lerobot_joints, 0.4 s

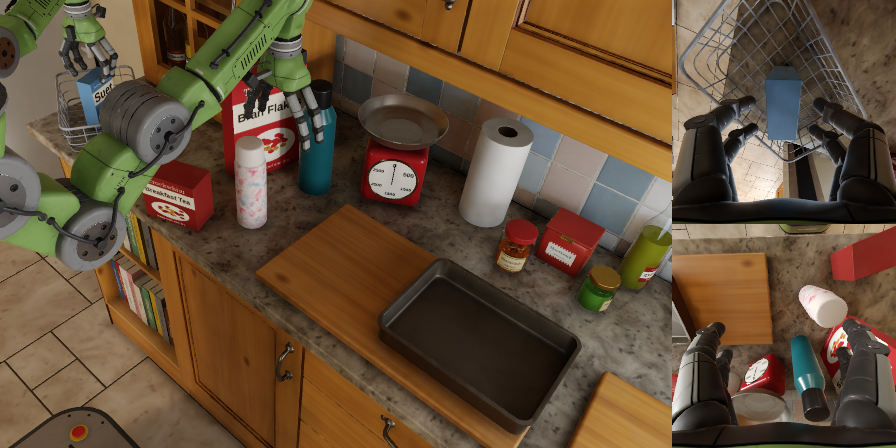R joints -1 36 78 4 105 164 17, 609 -183 290, 0 0 -100, 0 100 0, 126, tips 18 -74 147, 18 74 147, -18 74 147, -18 -74 147. L joints 26 33 55 18 131 133 -144, 590 451 146, 0 1 -100, 37 -93 0, 63, tips 18 39 146, 18 -39 146, -18 -39 146, -18 39 146. Torso joints 779. Camera -56 -811 903, 59 43 -69, 64 -76 7
{"right_j1.pos": -1.5, "right_j2.pos": 36.3, "right_j3.pos": 77.6, "right_j4.pos": 4.3, "right_j5.pos": 105.5, "right_j6.pos": 164.3, "right_j7.pos": 16.9, "right_grip.pos": 100, "right_thumb_x.pos": 18.4, "right_thumb_y.pos": -73.8, "right_thumb_z.pos": 146.7, "right_index_x.pos": 18.4, "right_index_y.pos": 73.6, "right_index_z.pos": 146.7, "right_middle_x.pos": -18.4, "right_middle_y.pos": 73.6, "right_middle_z.pos": 146.7, "right_ring_x.pos": -18.4, "right_ring_y.pos": -73.6, "right_ring_z.pos": 146.7, "left_j1.pos": 26.4, "left_j2.pos": 32.7, "left_j3.pos": 54.8, "left_j4.pos": 18.3, "left_j5.pos": 130.8, "left_j6.pos": 133.2, "left_j7.pos": -143.9, "left_grip.pos": 50, "left_thumb_x.pos": 18.4, "left_thumb_y.pos": 39.5, "left_thumb_z.pos": 146.1, "left_index_x.pos": 18.4, "left_index_y.pos": -39.2, "left_index_z.pos": 146.3, "left_middle_x.pos": -18.4, "left_middle_y.pos": -39.2, "left_middle_z.pos": 146.4, "left_ring_x.pos": -18.4, "left_ring_y.pos": 39.1, "left_ring_z.pos": 146.2, "t1.pos": 778.8}

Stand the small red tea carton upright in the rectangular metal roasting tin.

{"right_j1.pos": -1.5, "right_j2.pos": 36.3, "right_j3.pos": 77.6, "right_j4.pos": 4.3, "right_j5.pos": 105.5, "right_j6.pos": 164.3, "right_j7.pos": 16.9, "right_grip.pos": 100, "right_thumb_x.pos": 18.4, "right_thumb_y.pos": -73.8, "right_thumb_z.pos": 146.7, "right_index_x.pos": 18.4, "right_index_y.pos": 73.6, "right_index_z.pos": 146.7, "right_middle_x.pos": -18.4, "right_middle_y.pos": 73.6, "right_middle_z.pos": 146.7, "right_ring_x.pos": -18.4, "right_ring_y.pos": -73.6, "right_ring_z.pos": 146.7, "left_j1.pos": 26.4, "left_j2.pos": 24.7, "left_j3.pos": 77.2, "left_j4.pos": 10.6, "left_j5.pos": 120.5, "left_j6.pos": 146.9, "left_j7.pos": -154.1, "left_grip.pos": 50, "left_thumb_x.pos": 18.4, "left_thumb_y.pos": 39.8, "left_thumb_z.pos": 146.1, "left_index_x.pos": 18.4, "left_index_y.pos": -39.7, "left_index_z.pos": 146.4, "left_middle_x.pos": -18.4, "left_middle_y.pos": -39.8, "left_middle_z.pos": 146.4, "left_ring_x.pos": -18.4, "left_ring_y.pos": 39.7, "left_ring_z.pos": 146.2, "t1.pos": 778.7}
